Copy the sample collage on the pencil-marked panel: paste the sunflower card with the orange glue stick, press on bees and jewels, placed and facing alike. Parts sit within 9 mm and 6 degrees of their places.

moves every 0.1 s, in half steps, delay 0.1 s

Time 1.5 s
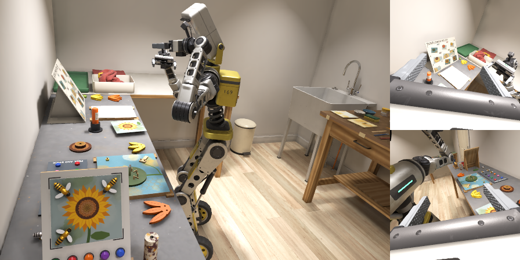C524 R465581660514513402401497486110e490636730 L467542585418515555555500583110e500592514

hold
R497500501504504500500
R491500504514510498500
R486498506521516497500
R483498507526520497500
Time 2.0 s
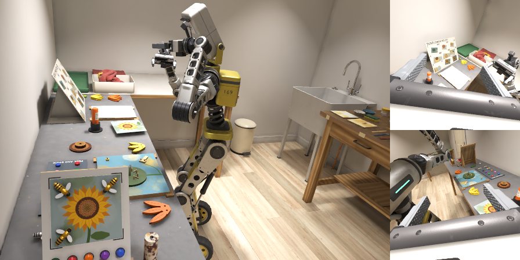C524 R464581660509519402400498490110e489634732 L467542585418515555555500583110e500592514

R482498509526520497500
R483500512526520497500
R483500512528522498500
R484498510529520497500
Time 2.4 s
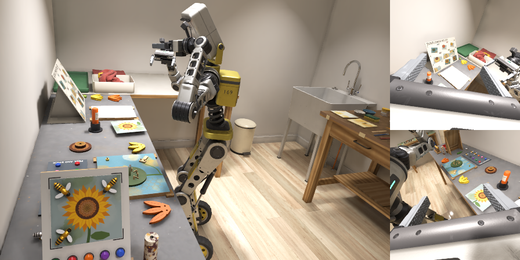C524 R460581662495538408400501505110e485624740 L467542585418515555555500583110e500592514

R482498509529520497500
R481498511528520498500
R485498512525520499500
R487498512521518497500
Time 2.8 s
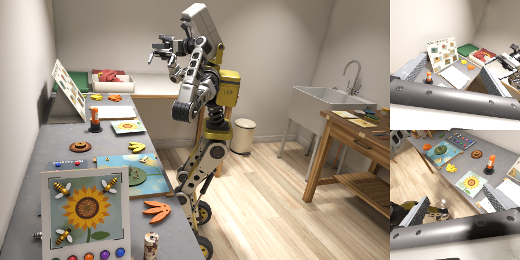C524 R456580665483557420402500521110e480611744 L467542585418515555555500583110e500592514

R492498507514512498500
hold
hold
hold
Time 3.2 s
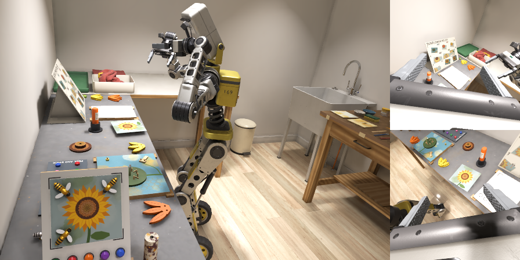C524 R455580666478564426404499528110e478604746 L467542585418515555555500583110e500592514

R500500500 B500500502
B500500507
B500500514
B500500521
B500500527
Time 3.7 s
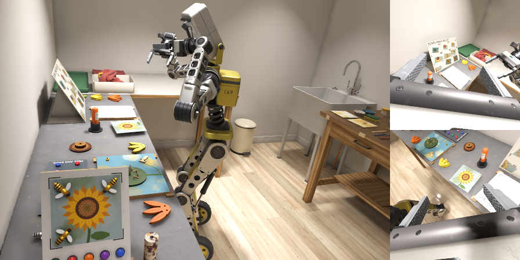C524 R454580664479564426403499526110e476605744 L468542584417515553554500584110e502592513

B500500534
R499500497 L501500498 B500500541
B500500547
B500500552
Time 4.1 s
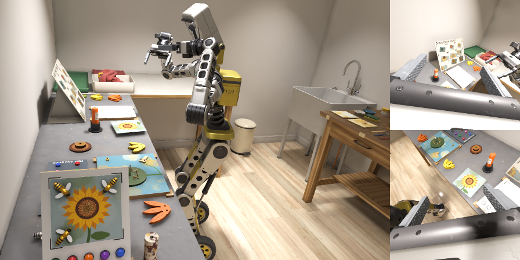C524 R452580656487564424401499516110e466605737 L474542577412515545545500589110e515592510

B500500557
B500500562
R500500500 B500500567
B500500571
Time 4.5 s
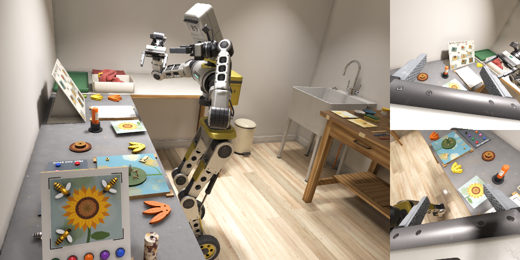C524 R451580641500564423400499499110e450605723 L485542567405515529529500596110e537592508

B500500575
B500500578
B500500581
B500500582
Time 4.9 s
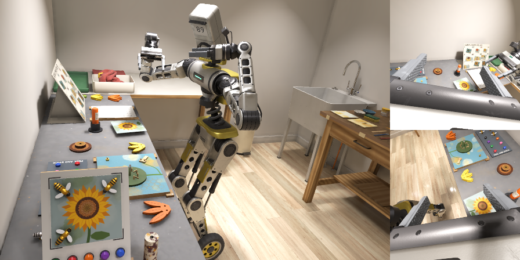C524 R452580621517564425403499476110e433605701 L502542557401515507507500600110e566592511

B500500584
B500500585
L502500499 B500500585
B500500584
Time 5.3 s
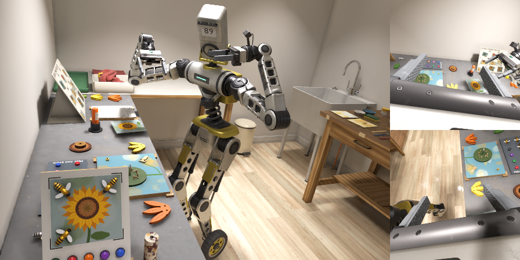C524 R460580600536564432412499453110e421605673 L524542550403515482482500598110e597592522

B500500584
R500500500 B500500582
B500500580
B500500578
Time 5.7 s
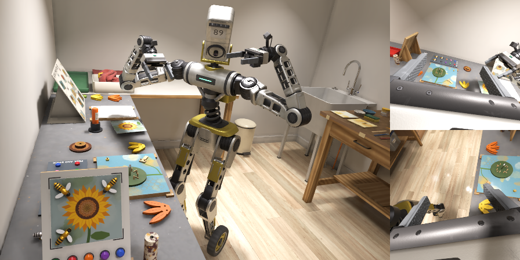C524 R472580581552564443427499432110e416605642 L547542549410515458458500591110e625592540

B500500575
B500500571
L498500500 B500500567
B500500563
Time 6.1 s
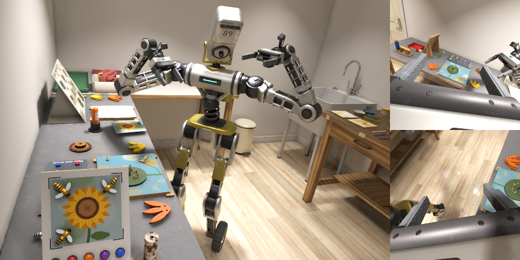C524 R487580567563564456444499417110e418605614 L567542553422515439438500579110e645592562

B500500558
B500500552
B500500546
B500500540
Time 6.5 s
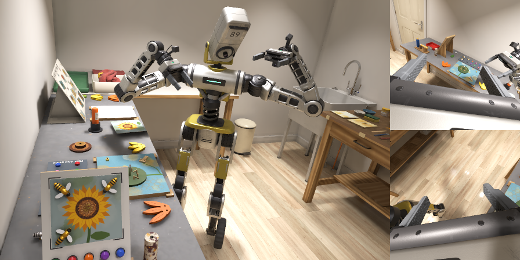C524 R500580559570564468459499409110e425605593 L582542560434515426425500567110e657592582

B500500534
B500500528
R497500501 L498500499 B500500521
B500500514
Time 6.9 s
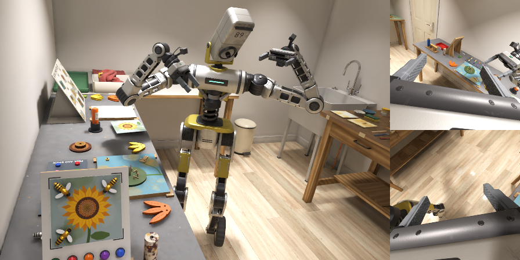C524 R509580556573564475469499405110e430605582 L590542565442515420419500558110e662592595

B500500507
B503500502
B510500500
B520500500
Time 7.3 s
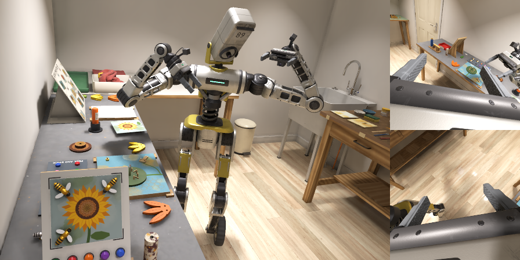C524 R511580555574564477472498404110e431605578 L592542566445515418417500556110e663592598

B530500500
B539500500
B547500500
B554500500
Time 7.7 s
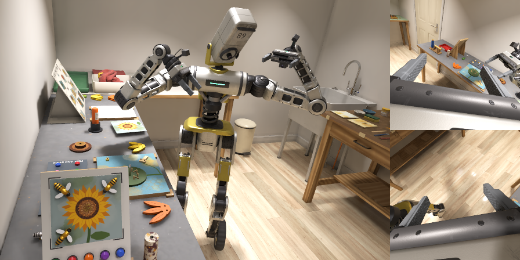C524 R510580543574564477472498404110e431605567 L591542554445515418417500556110e663592586

B560500500
B564500501
B567500501
B569500500
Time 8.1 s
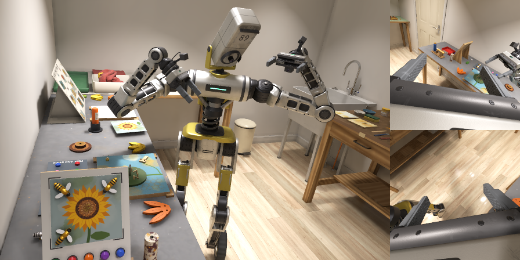C524 R510580518574564477472498404110e430605541 L590542529445515418417500556110e662592561

B569500500
B567500500
B563500500
B559500500
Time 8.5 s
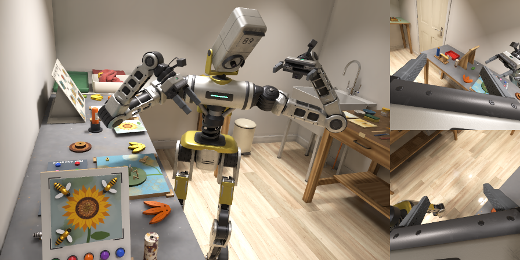C524 R509580488574564477472499404110e429605511 L589542499445515418417500556110e661592532

B553500501
B546500501
B538500500
B530500500
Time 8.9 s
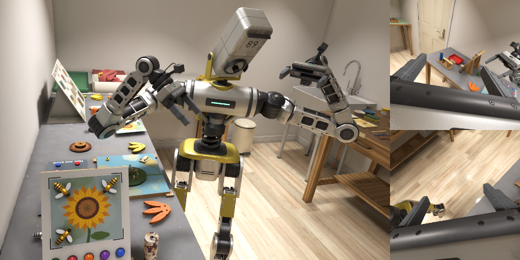C524 R508580464574564478472499404110e429605488 L589542475445515418417500556110e660592508

B520500500
B510500500
B503500498
B500500493
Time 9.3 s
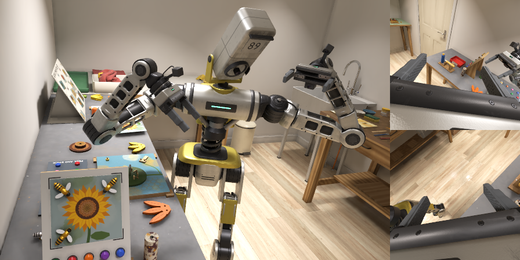C524 R508580454574564478472499404110e428605478 L588542465445515418417500556110e660592499

B499500485
B500500477
L498500499 B500500469
R498500499 B501500463
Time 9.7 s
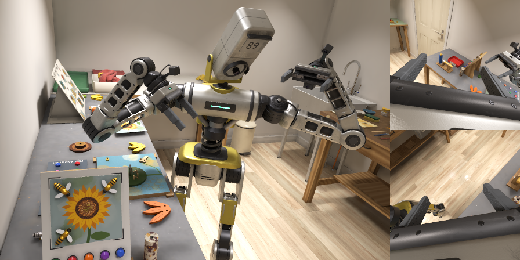C524 R504580456573564475468499405110e426605483 L585542464441515420419500559110e658592494

B501500456
B500500450
L498500499 B500500443
R499500502 B500500438
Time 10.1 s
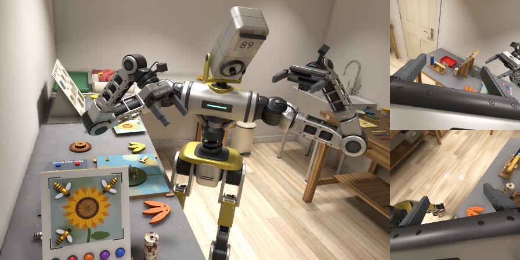C524 R494580460569564465456499410110e419605497 L575542458432515429428500569110e651592478

B500500433
B500500429
B500500425
B500500422
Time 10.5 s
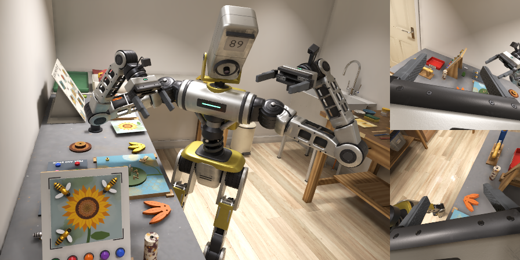C524 R479580471561564452439499421110e414605521 L558542452419515444443500582110e637591456

B500500419
R500500502 B500500417
B500500416
B500500416
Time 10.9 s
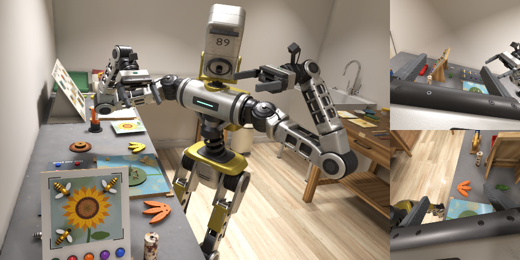C524 R464580486547564439422499438110e413605551 L537542449408515465464500593110e614591434

B500500417
B500500418
B500500419
B500500421
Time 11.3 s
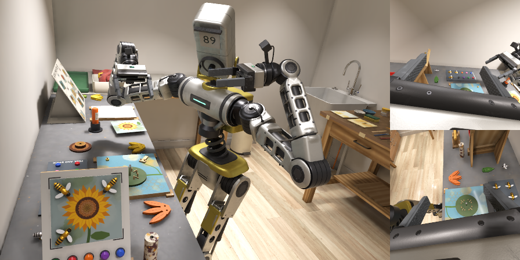C524 R454580506531564429409499459110e420605582 L514542451402515489489500599110e586591418

B500500424
B500500428
B500500432
B500500437
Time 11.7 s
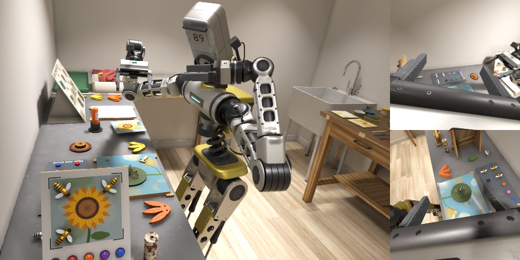C524 R448580525514564424402499481110e433605607 L495542458402515512512500599110e557591409

B500500443
R499500499 B500500449
B500500454
B500500461
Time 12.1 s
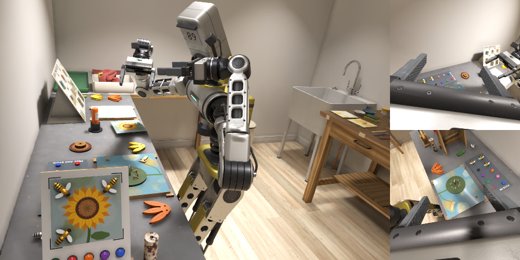C524 R447580541500564423400499499110e447605624 L481542467405515529529500596110e534591408

B500500468
R501500498 L501500498 B500500476
B500500483
L501500498 B500500491
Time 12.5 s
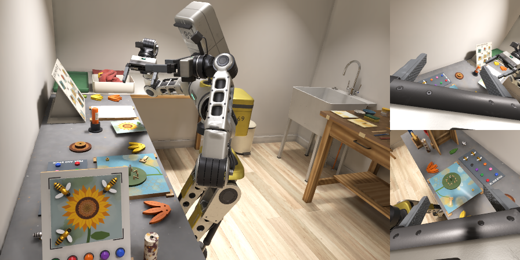C524 R448580550492564423400499509110e456605632 L474542473409515538539500592110e521591408

hold
hold
E499500
E487500
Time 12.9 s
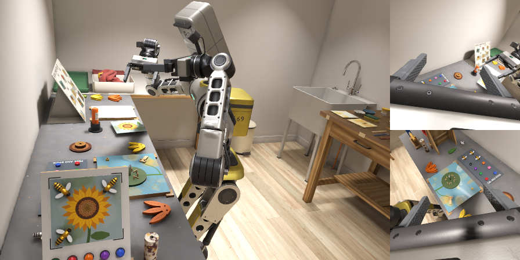C524 R448580551491564423401499510110e457605633 L473542473409515540540500592110e518592409

E462500
E430500
E398499
E372499
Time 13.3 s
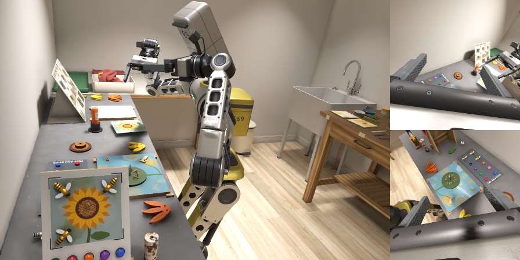C524 R448580551491564423401499510110e457605633 L473542473409515540540500592110e518592409

E355499
E349499
E355499
E371499
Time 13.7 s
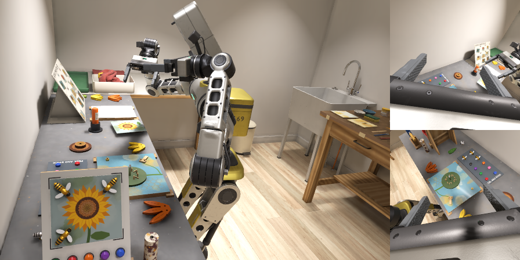C524 R448580551491564423401499510110e457605633 L473542473409515540540500592110e518592409

E397499
E431500
hold
hold
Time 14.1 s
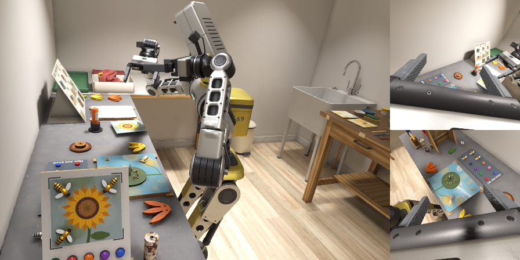C524 R448580551491564423401499510110e457605633 L473542473409515540540500592110e518592409

hold
hold
hold
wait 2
L501510467504494495500
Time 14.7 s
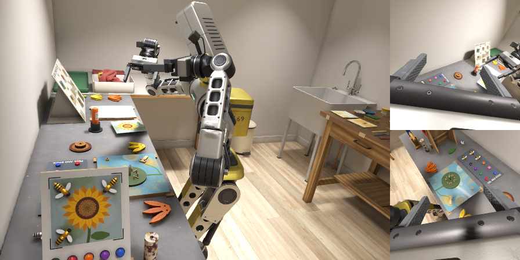C524 R448580551491564423401499510110e457605633 L473542473409515540540500592110e518592409

L503522432509488491500
L505534406511484488500
R500500500 L506538393511482485500e499560516
L508538389511480485500e533556509
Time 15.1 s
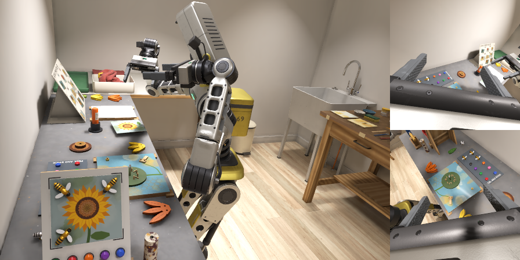C524 R448580551491564423401499510110e457605633 L474546461408518534533493594110e513600412

L508538389511480485500e551548506
L508538389513480484500e558540506
L508538389513480484500e558532506
L509538391511478485500e561524506
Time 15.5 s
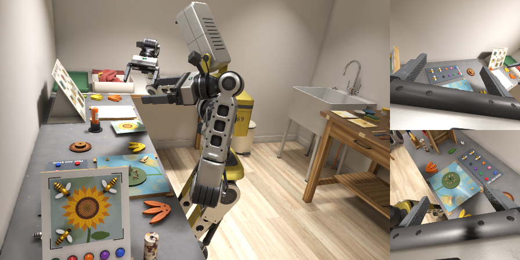C524 R448580551491564423401499510110e457605633 L476554438406526524519481596110e522611413

L509538391511478485500e562516505
L509536388511480485500e564506504
L509538388511480485500e563496502
L509538391511480485500e560490502
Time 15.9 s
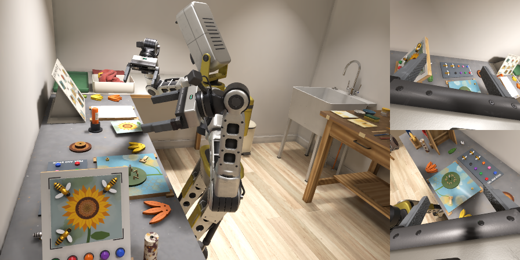C524 R448580551491564423401499510110e457605633 L478562414407535513502471596110e535615415

L509536391512480486500e540486498
L509536391512478486500
L509538391511478485500
L508534404510482486500
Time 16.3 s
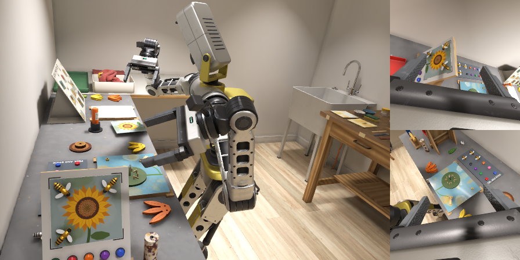C524 R448580551491564423401499510110e457605633 L480570391410544503485463592110e544612414

L506528422509486489500
L502514454
L500504483500496497500
hold
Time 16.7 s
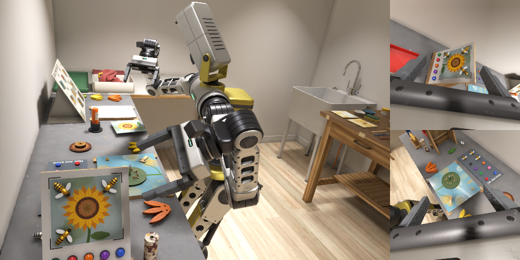C524 R448580551491564423401499510110e457605633 L481576375414551498474459587110e544608413

hold
R490512524500510500460
R479526549500522500460
R467540565499530498469
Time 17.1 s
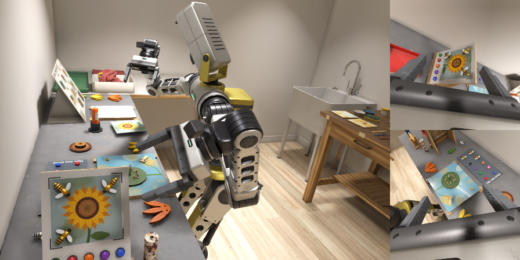C524 R447581553489564424401499513093e459605635 L481576374414551497473459587110e544608413

R460550568499534498500
R450558565502536499500
R445562561502536499500e571534531
R440564557500536500500e565542516
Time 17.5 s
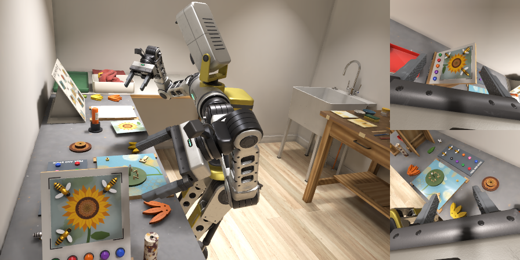C524 R439591567471563428407500537070e475612647 L481576374414551497473459587110e544608413

R438566554500536500500
R436568552500536500500
R435568553500536500500
R436568555500536500500
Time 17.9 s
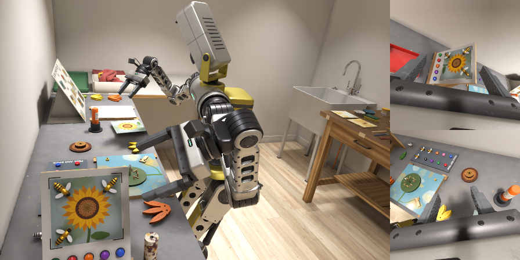C524 R425605579454563438420500560062e488620650 L481576374414551497473459587110e544608413

R436566555500536500500
R437564559500536500500
R438564561500536500500
R437562559502536499500
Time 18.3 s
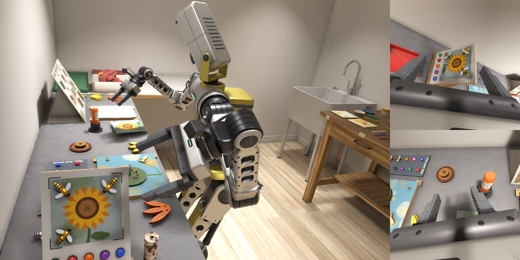C524 R411620591439563452438500579062e495627648 L481576374414551497473459587110e544608413

R435560550502536499500
R441554531502532499500
R450544513500524500500
R471524504500514500500
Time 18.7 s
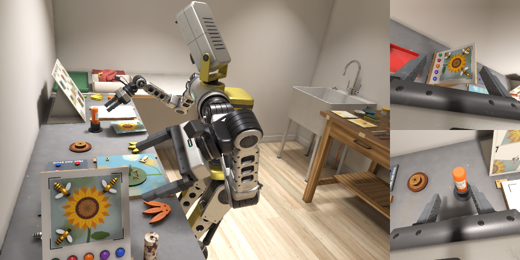C524 R398633601430564470460500592062e495631644 L481576374414551497473459587110e544608413

R490508500
hold
hold
R480516492500500500492
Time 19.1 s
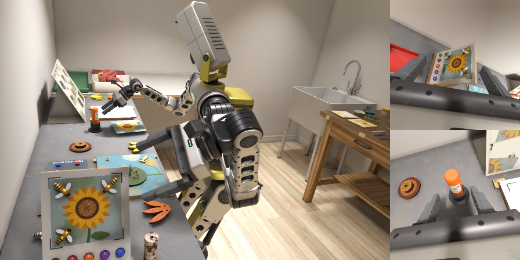C524 R394636602428564474466500594062e493633642 L481576374414551497473459587110e544608413

R461534486
R457538484
R464532487e478516472
R466530487
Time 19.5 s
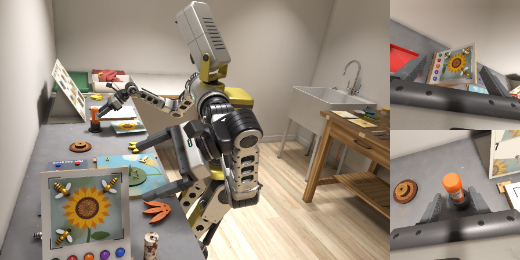C524 R388642600428564474466500594054e489635638 L481576374414551497473459587110e544608413

R468528489
R481518494 L500500500
hold
R500500500
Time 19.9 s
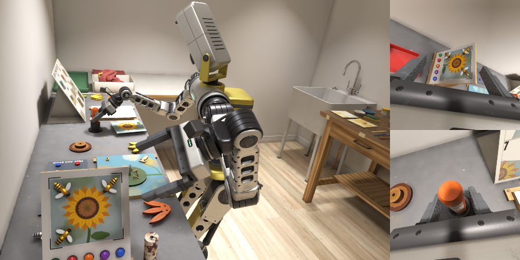C524 R382647597428564474466500594054e485637633 L481576374414551497473459587110e544608413

R500500500500500500460
R500500500500500500460
R500500500500500500460
R500500500500500500490
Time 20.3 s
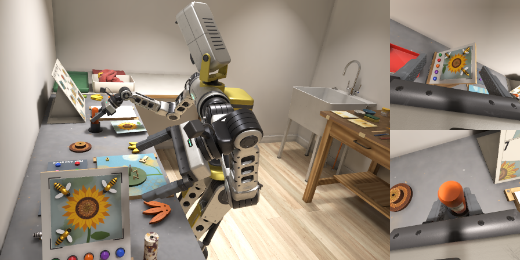C524 R382647597428564474466500594031e485637633 L481576374414551497473459587110e544608413

R500500500500500500490
R500500500500500500490
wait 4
R501470502
R501442504500502500500
R495430521500506500500
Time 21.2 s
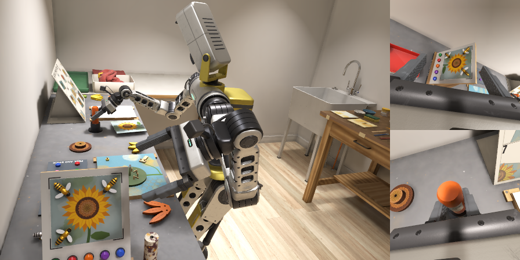C524 R382643598428564474466500594031e485636634 L481576374414551497473459587110e544608413

R492440540499514498500
R485464569497524500500
R481488594498532501500
R480504604497534500500
